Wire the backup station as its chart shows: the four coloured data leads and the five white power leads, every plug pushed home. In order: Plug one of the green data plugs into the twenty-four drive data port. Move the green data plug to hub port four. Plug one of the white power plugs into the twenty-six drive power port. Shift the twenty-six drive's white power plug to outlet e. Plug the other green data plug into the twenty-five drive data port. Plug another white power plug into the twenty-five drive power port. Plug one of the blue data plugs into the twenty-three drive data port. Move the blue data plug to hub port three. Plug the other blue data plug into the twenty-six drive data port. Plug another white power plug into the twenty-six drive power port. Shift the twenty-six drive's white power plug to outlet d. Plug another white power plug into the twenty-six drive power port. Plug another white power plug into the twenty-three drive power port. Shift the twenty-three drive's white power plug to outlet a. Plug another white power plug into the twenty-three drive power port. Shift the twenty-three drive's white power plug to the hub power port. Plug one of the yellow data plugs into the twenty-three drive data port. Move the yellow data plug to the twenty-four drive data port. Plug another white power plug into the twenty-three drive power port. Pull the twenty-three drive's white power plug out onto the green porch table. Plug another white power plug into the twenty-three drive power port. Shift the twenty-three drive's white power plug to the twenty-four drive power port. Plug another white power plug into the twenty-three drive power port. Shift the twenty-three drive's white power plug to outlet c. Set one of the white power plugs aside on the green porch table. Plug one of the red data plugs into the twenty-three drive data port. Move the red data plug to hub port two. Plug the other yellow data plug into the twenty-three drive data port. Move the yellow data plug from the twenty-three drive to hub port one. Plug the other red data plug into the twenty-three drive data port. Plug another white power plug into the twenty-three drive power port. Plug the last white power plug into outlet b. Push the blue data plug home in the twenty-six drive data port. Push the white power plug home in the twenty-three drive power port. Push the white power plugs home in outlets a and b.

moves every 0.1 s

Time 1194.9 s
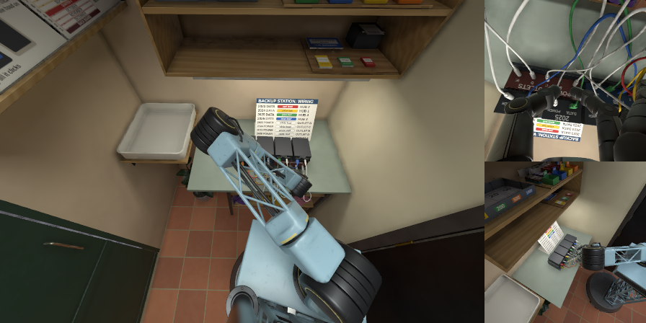C557 R564723380502573568401509494018t500478676i530625657m500520678r470623658e478594340

R505471498488504503500r500505494e505449485
R509471499484505503500r500505494e509447484
R511473500484506503500r500504495e518446487
R512476501485505503500r500503497e528445491
R511479502487505503500
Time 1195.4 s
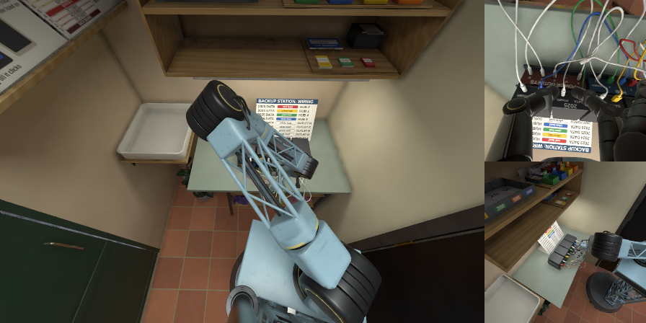C557 R568710379503587549400503501022t500476676i530625657m500522678r470623658e485569334

R511482502489504502500
R508485502491503502500r500503497
R506489501492503502500
R504492501494502502500
R503495500
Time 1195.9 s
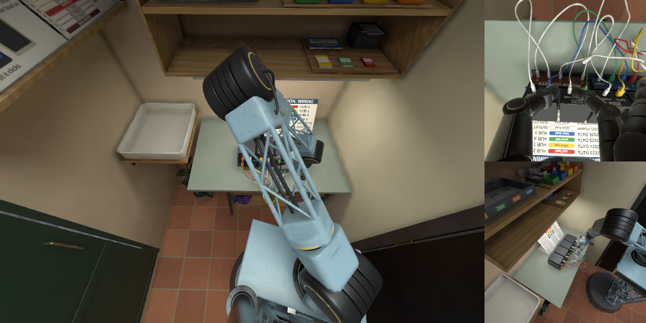C557 R572703379502594535400500506022t500476676i530625657m500522678r470623659e498552331

R501497500498501500500
R500499500
R500500501500500500500
hold
hold
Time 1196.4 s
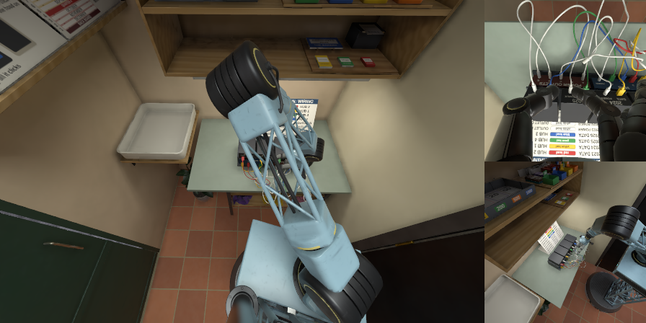C557 R572702379502594534400500506022t500476676i530625657m500522678r470623659e499550331

hold
R491508499500501499500t500499500
R482517498500504498500
R473527500500511496500
R470531501500518496500
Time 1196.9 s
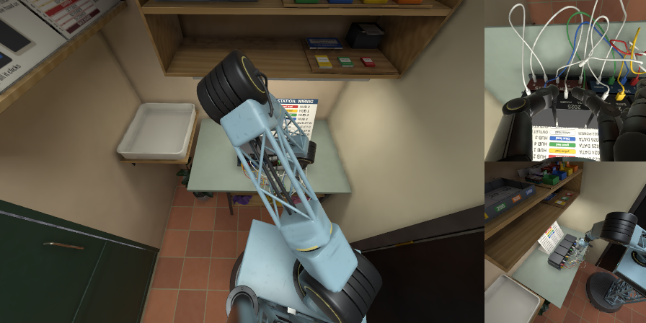C557 R566708379507594534401503513023t500476676i530625657m500522678r470623659e493555330

R471529500498520501500
R475523497495520506500e517492507
R484517498494517509500
R489514499495512510500
R493517501497507507500
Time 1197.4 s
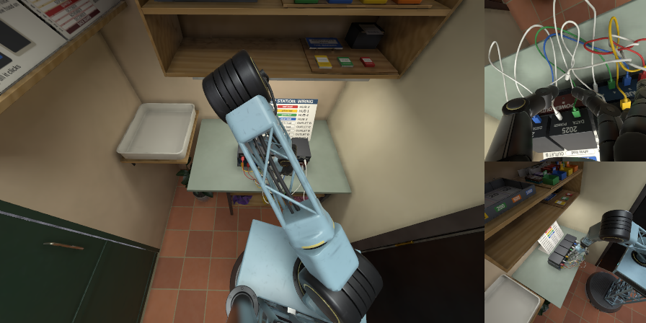C557 R555720379508597524410497543023t500475676i530625657m500522678r470623659e498554333

R497519501
R499514501499500501500
Rr500502498
R501501500r500503497
hold
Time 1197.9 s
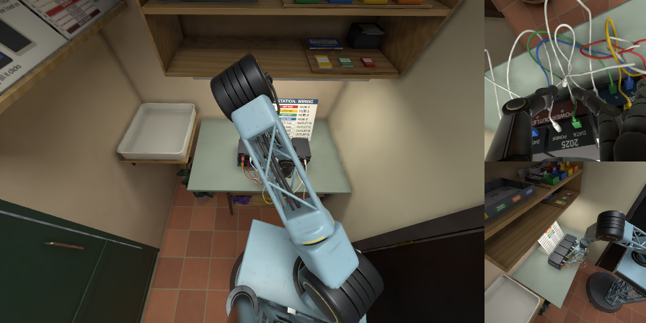C557 R554725379506597523411494545023t500475676i530625657m500522678r470624658e499558337

Rr500504496
hold
hold
R499502500r500504496
R499504499500498498500r500502498
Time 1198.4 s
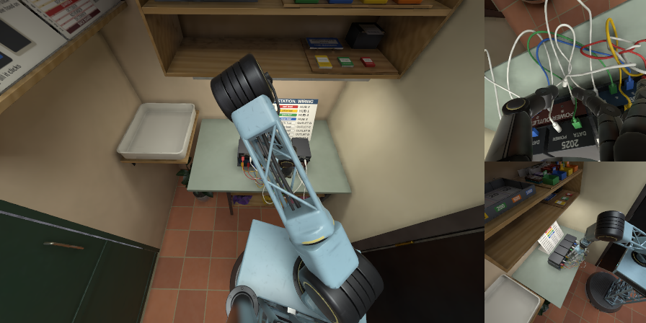C557 R554726379506597523411495545023t500475676i530625657m500522678r470625657e500559337

R498506498500497496500
R498507498501496495500r500501498
R498507498501496495500r500501498
R501498500499501501500
Rr500500499
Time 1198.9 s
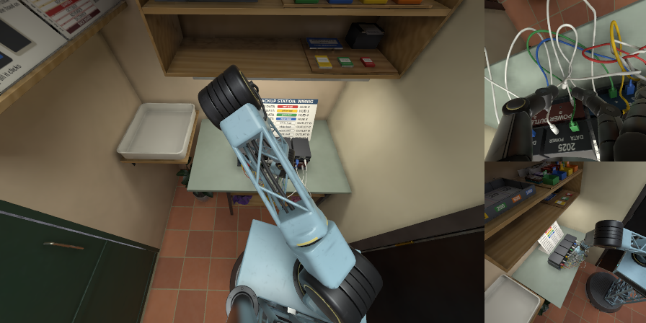C557 R554727379507597525409496542023t500475676i530625657m500522678r470626656e495562337

Rr500499499
Rr500501497
Rr500502496
Rr500504495
Rr500505494
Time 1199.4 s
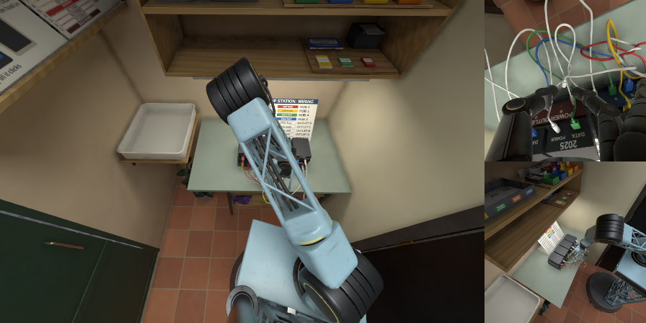C557 R554726379506597524410495543023t500475676i530625657m500522678r470624657e497560337

R500501500499497498500r500505493
R500499500499492496500r500506492
R500498499499487495500r500507491
R499497499500485495500r500506492
R500499500500485496500e481512495
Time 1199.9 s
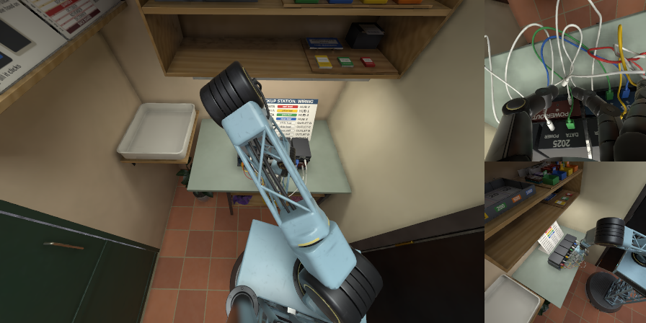C557 R554726379507597524405499532023t500475676i530625657m500522678r470627654e493562335

R501502500500487498500r500501499
R501505500500488500500r500500501
R501505500500488500500r500499501
R501508500500490500500r500498501
R500514501
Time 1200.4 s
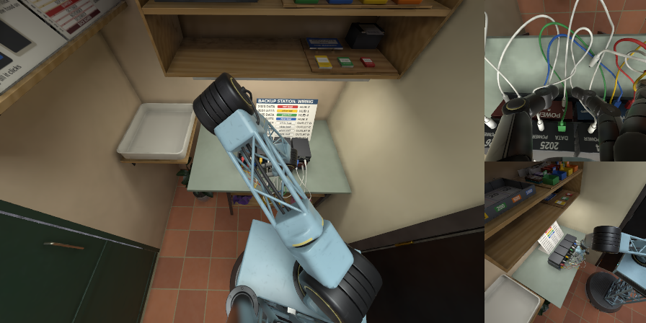C557 R554728379503597526400501508023t500475676i530625657m500522678r470626656e488569336

R500515502r500499501
R500509501
hold
hold
hold
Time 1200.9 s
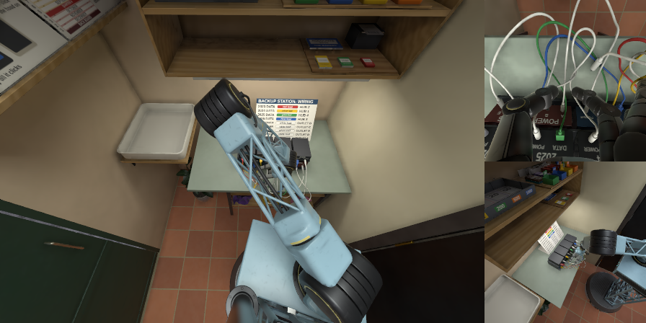C557 R554732379503597526400501507023t500475676i530625657m500522678r470625656e487573338

hold
R500501500500501500500
R500503501501503500500
R499505502501506501500
R499506502501507501500
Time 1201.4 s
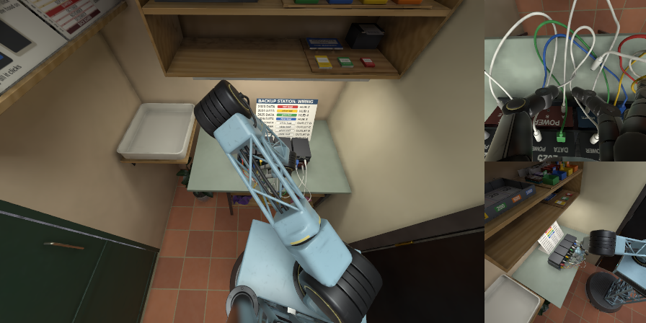C557 R554733380503596526401501511023t500475676i530625657m500522678r470625657e487574338

R500505502501511500500e497504499
R500505501501515500500e498501499
R499503500501512500500e501499499
R500501501
R501500500500499500500
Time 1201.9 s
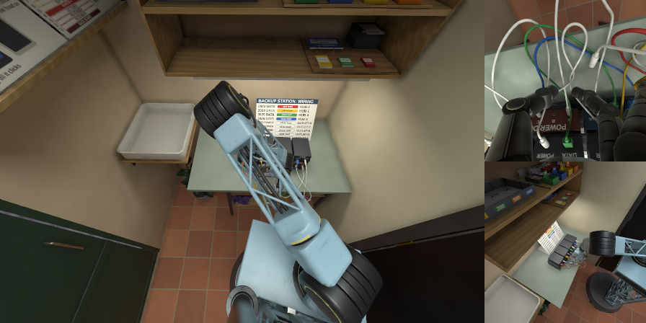C557 R554735380508596527404500527023t500475676i530625657m500522678r470625657e486574338

R500499501
hold
hold
hold
hold
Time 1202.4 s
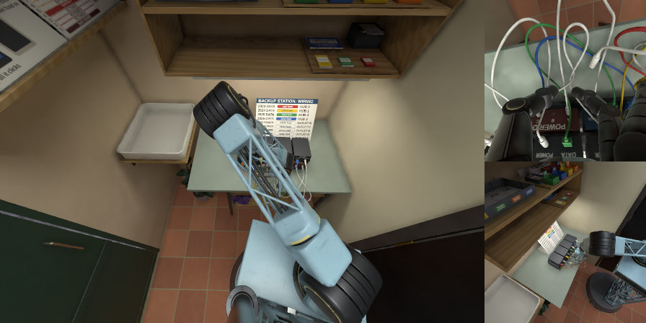C557 R554734380507596527403500525023t500475676i530625657m500522678r470625657e486574338

hold
hold
hold
hold
hold
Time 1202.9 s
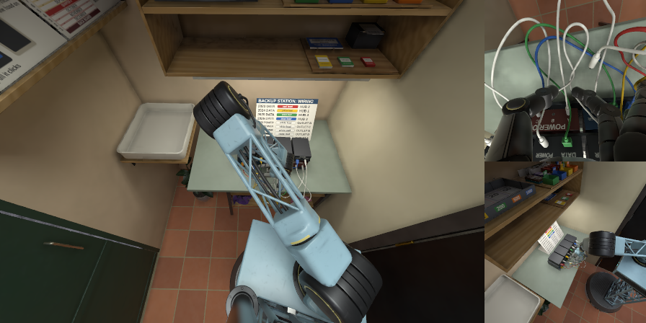C557 R554734380507596527403500525023t500475676i530625657m500522678r470625657e486574338

hold
R500499501
R500492501499495500500
R500485500499489501500
R500477498499484501500e505482494
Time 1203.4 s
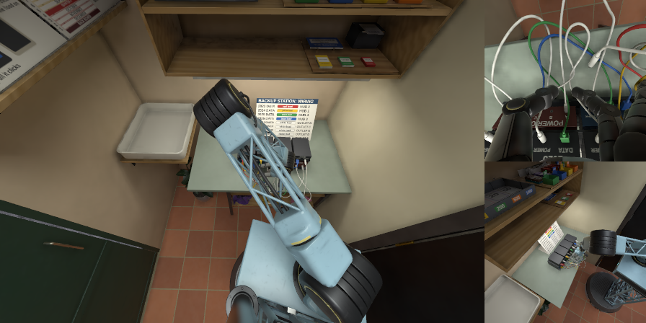C557 R554732380505596527402500518023t500475676i530625657m500522678r470625657e487572337

R503472495499483500500e504479491
R507466492500489500500e507472488
R513465490500496500500
R515468490
R513475493
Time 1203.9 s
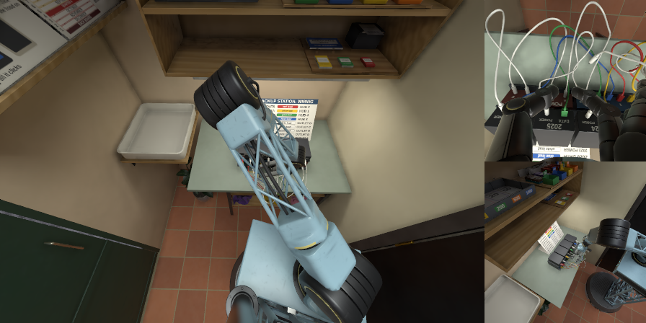C557 R558716376500596527400500502023t500475676i530625657m500522678r470625657e492558332

R508485496
hold
hold
hold
hold
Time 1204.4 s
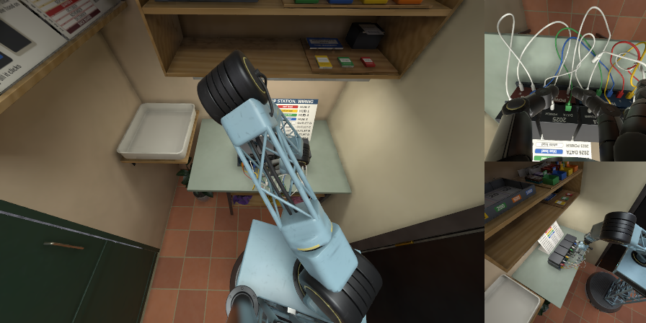C557 R560712375501596527400500502023t500475676i530625657m500522678r470625657e495554330

hold
hold
hold
R495502499499502501500
R489503498498504503500
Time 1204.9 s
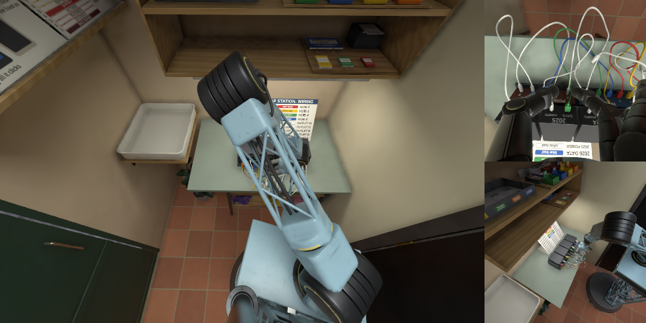C557 R558713374500596526400499504023t500475676i530625657m500522678r470625657e495554330

R484504497497506505500
R481505496496506506500e506495500
R478508495494506508500e510496504
R476510494492506510500e514498508
R477514494490504511500
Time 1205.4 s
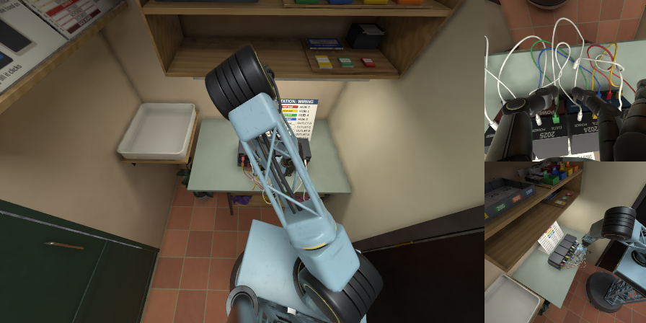C557 R547717372490598517402487516023t500475676i530625657m500522678r470625657e499552331

R479518494489502512500
R483521496489501512500
R489521497490501512500
R495520498493501509500
R497518499496500505500
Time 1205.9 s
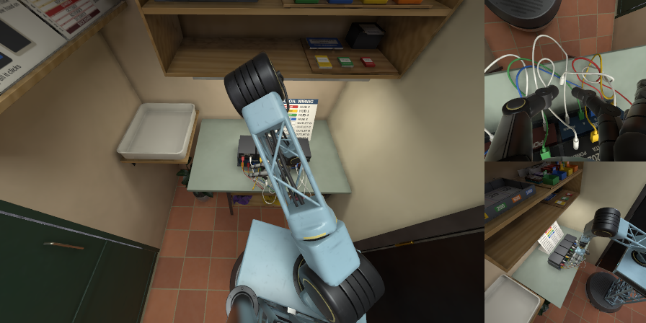C557 R540727370473596502406473521023t500475676i530625657m500522678r470625657e506560342

R498516499498500502500
R498512500
R500507500
hold
hold
hold
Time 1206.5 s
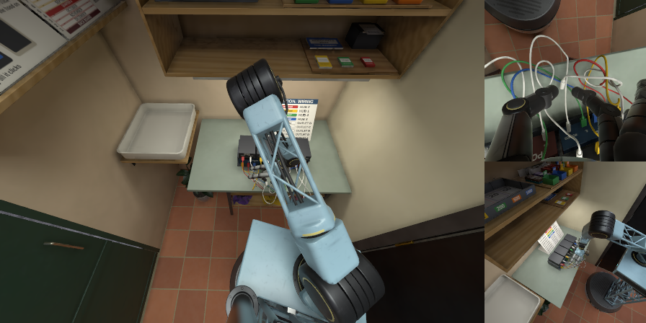C557 R540731370472596501406472521023t500475676i530625657m500522678r470625657e507565346

hold
R499501499501501500500t500502500m500498500
R498503498504503499500t500505499i500497503m500493498r500497503
R498505498506505498500t500502500i500500501m500498500r500499500
R498505497506506497500m500501500r500500499
R497505497506506498500t500499500i500501499m500503501r500501499
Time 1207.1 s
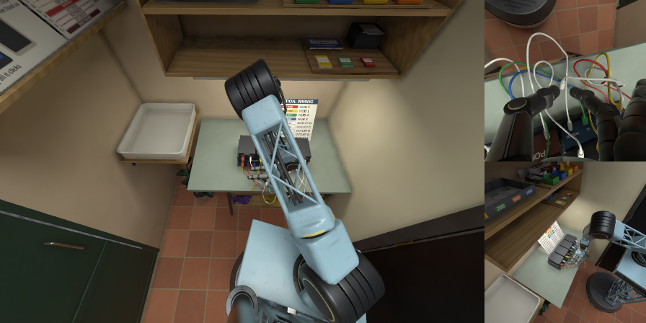C557 R539733370475596509407473525018t500478676i530624658m500519677r470622660e506565345

R497505497506505498500r500505495
R498506498506505497500t500499500
R499506498505505497500i500502498r500504496
R499506498r500504496
R500506499r500505496
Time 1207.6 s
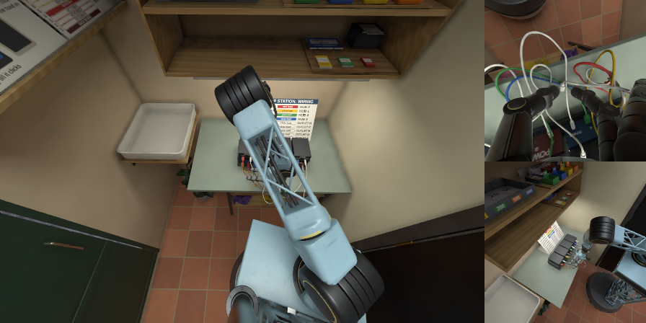C557 R538736369479596519408474530020t500477676i530623659m500521678r470623659e500568344

R500506500501500500500r500505495
R500506501i500503497r500503496
R499506500r500501499
R500506501r500499501
R500506501r500498502
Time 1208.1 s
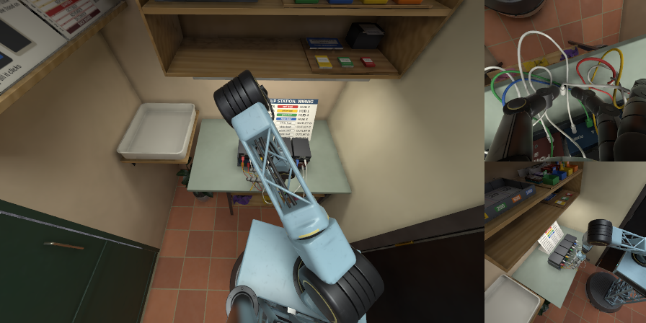C557 R538739369479596520408474530020t500477676i530623659m500521678r470627654e499571345

R499506501i500504497r500497503
R499505500i500504496r500497503e496507501
R499504500i500503497e497505501
R500499500i500500499r500497503e502499500
Rt500499501i500499501
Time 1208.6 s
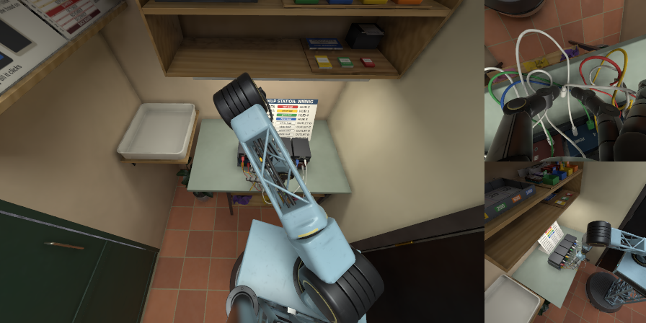C557 R538740369480596520408474530020t500478675i530626656m500521678r470625656e499572345

R500500500
Rt500499501r500498502
Ri500499501
hold
hold
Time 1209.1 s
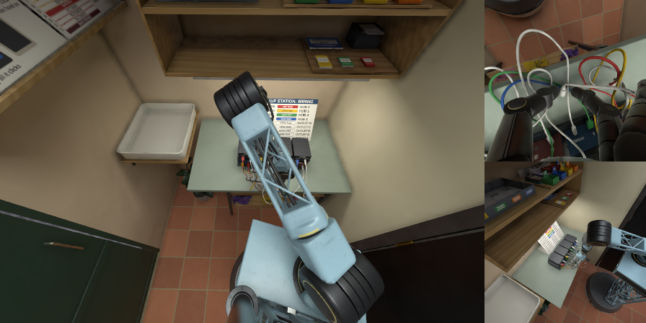C557 R538740369479596520408474530020t500477676i530625656m500521678r470625657e499572345

R500501501499496494500t500501500m500499500r500499500
R500501501498492489500t500505499i500497503m500494498r500499501
R499503501498493490500t500501500i500500501m500499500r500500499
R500504500r500504496
hold
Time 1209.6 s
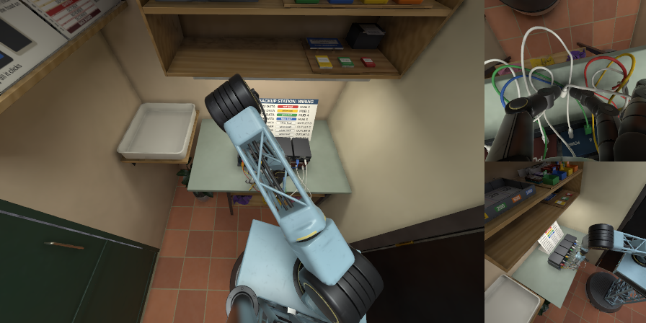C557 R538741369488598517404485523015t500480676i530624657m500518677r470623659e494572342

R500501499t500498500r500503497
Ri500501499r500503497
Rr500503497
R501501500t500498501r500503496
Rr500503496
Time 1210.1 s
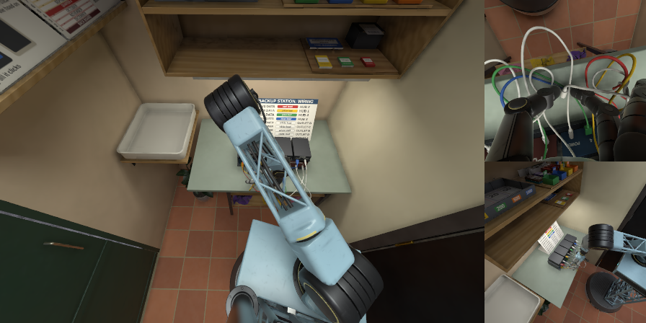C557 R538741369488598517404485523017t500479675i530624658m500519678r470624657e493572342

Rr500503496
Rr500503495
R501501499501500500500r500503494
R500502498504502499500t500497501r500504493
R500502497508505499500r500506492
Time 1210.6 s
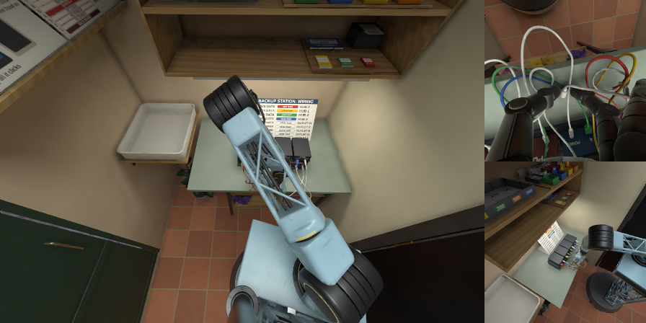C557 R538741369489598519404484524016t500479675i530623658m500519678r470624658e491573341

R499502496510507499500r500507490
R499502497510507499500r500508489
R499502498507504500500r500508489
Rr500503496
Rr500498502
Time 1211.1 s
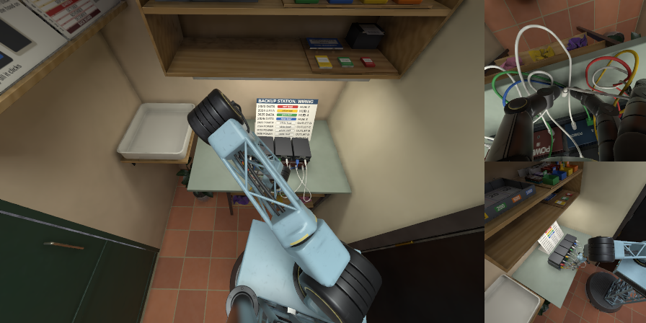C557 R538741369492594532406482530017t500479675i530623658m500519678r470628653e482579337

Rr500497503
Rt500496502r500498502
Rr500501499
hold
Rr500501498
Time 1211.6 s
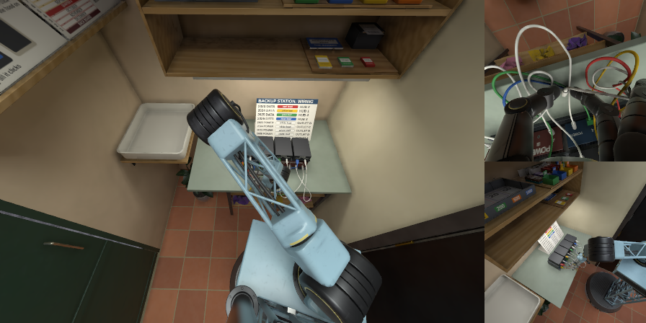C557 R538741369492594532406482530017t500479676i530623658m500519678r470624657e481579337

Rt500500501m500499500r500500499
Rt500504500m500496500
Rt500505500
Rt500505500m500496500
Rt500505500m500495500r500503497
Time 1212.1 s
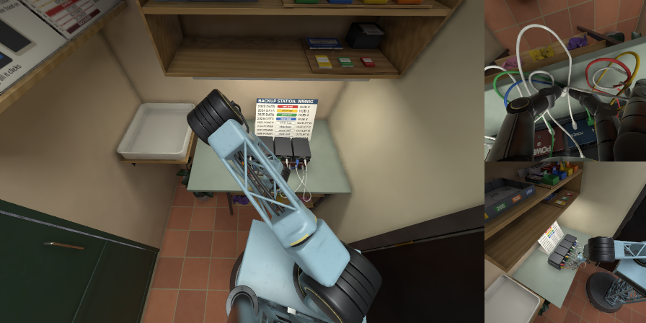C557 R538741369492594532406482530012t500482676i530623658m500516678r470621660e481579337

Rt500500499m500495500
Rt500499500m500494500
Rm500493499
Rm500493499
Rm500495499
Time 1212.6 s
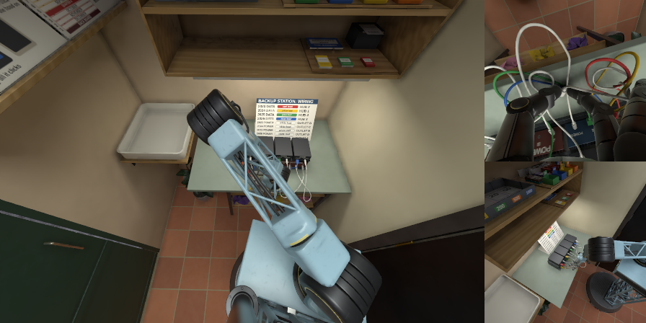C557 R538741369492594532406482530009t500481676i530623658m500513679r470621660e481579337

Rt500512496i500499500m500480491r500502499
Rt500523489i500496503m500464479r500498502
Rt500532483i500493506m500453467r500494505
Ri500493506m500455468r500492506
R499502500i500494504m500455469r500491507
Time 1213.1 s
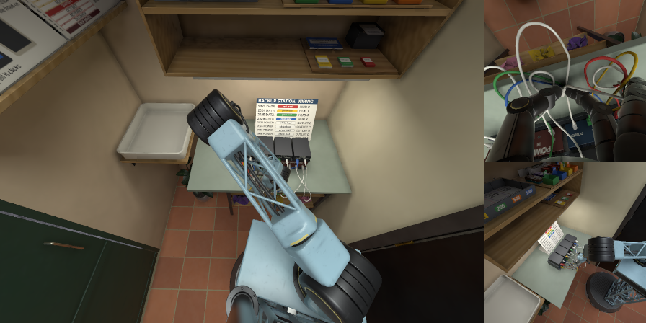C557 R538741369492594532406482530004t500483675i530615665m500510678r470619662e481579337

Ri500494504r500492506
Ri500495503r500492506
Ri500493504r500492505
Ri500493504r500492505
Ri500492504
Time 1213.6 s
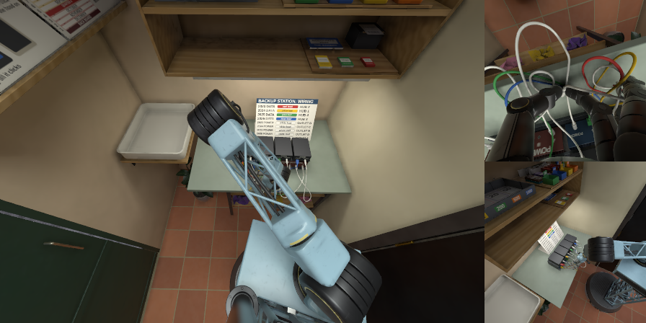C557 R538741369492594532406482530004t500483675i530606671m500510678r470611668e482579337

Ri500493504r500492505
Ri500493503r500492505
Ri500494503r500492505
hold
Ri500496502r500494503
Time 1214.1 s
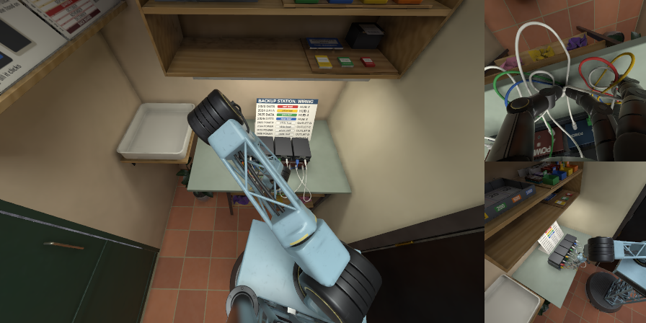C557 R538741369492594532406482530004t500483675i530597675m500510678r470605671e482579337

hold
R499501500
R499499500r500493503
R499496500
R500492499r500493504
R500490499t500530485m500456470r500493503e499492495
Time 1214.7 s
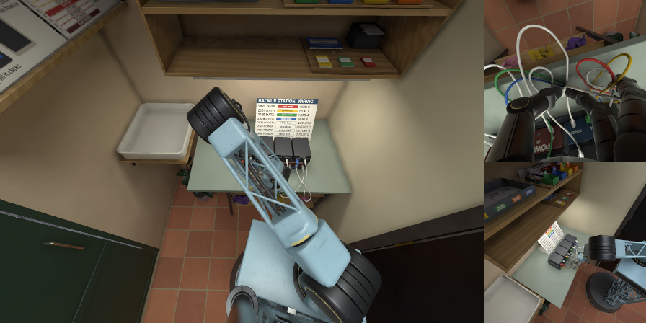C557 R538739368492594532406481530004t500483675i530595676m500510678r470599674e482577336

Rt500525488i500497501m500463476r500492504e497496496
R500498500t500520492i500494502m500470483r500492503
Rt500514495m500477489r500493503
Ri500499501r500496502
Ri500502499r500499501
hold
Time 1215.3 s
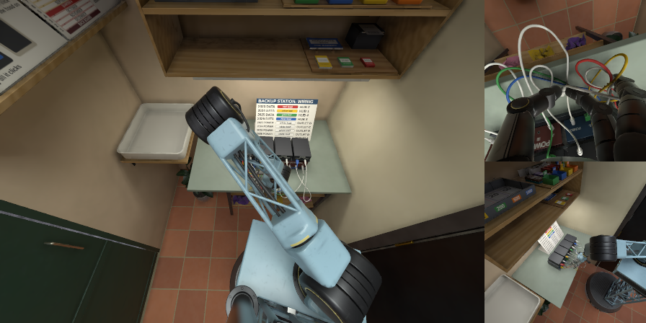C557 R537738369491594532406481530005t500482676i530591678m500510678r470593677e482576335

Ri500502499r500500499
hold
R501500500499500500500
R501498502496499502500
R502496504492498503500
R503494506490498504500t500517493i500501500m500474486r500500501
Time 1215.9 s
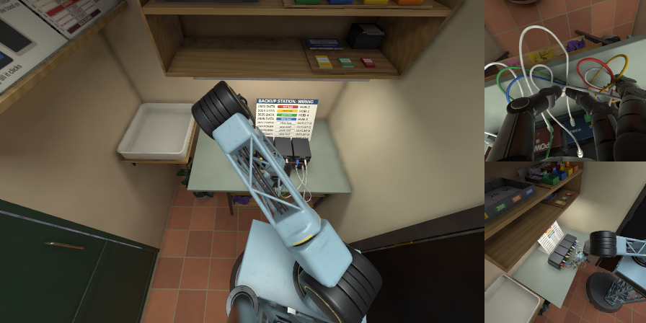C557 R538737369489596527406481530005t500482676i530594677m500510678r470595675e488572338

R503494506490497504500t500521491m500469483
R503496507490497504500t500524489m500465479
R503498507489497504500t500526487m500461475
R504498507489498504500t500529485m500457471
R503498507490498504500t500531484m500455469
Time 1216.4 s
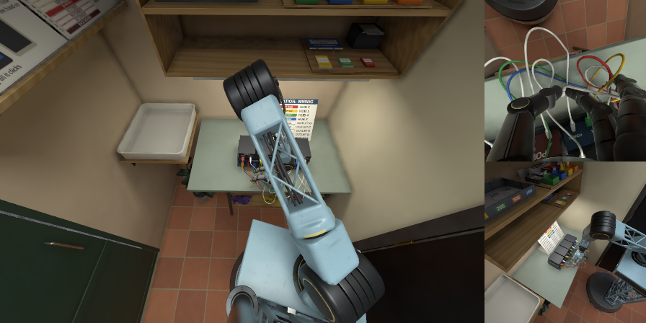C557 R539736371482598509406480529004t500483675i530595677m500510678r470595676e507564345

R503500506490498504500
R503503506489497504500
R503503506489497505500t500530484
R502504504491498504500
R502505502494499502500
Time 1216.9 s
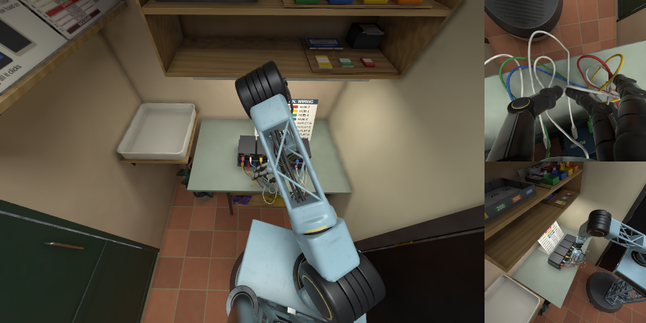C557 R540736374475596491406478528003t500483675i530595677m500510678r470596676e512568350

R501505500
hold
hold
hold
R500501500
Rt500526487i500505498m500461475r500502499
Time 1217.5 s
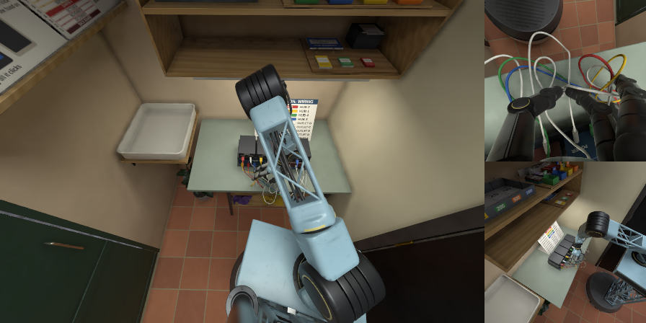C557 R540738374475596489406478528003t500483675i530595677m500510678r470597675e512570351

Rt500512494i500516491m500482489r500515492
Rt500499499i500522486m500503498r500521488
Rt500495501m500509500r500520487
Rt500495501i500516489m500509500r500517487
Rt500495501m500508501r500515486
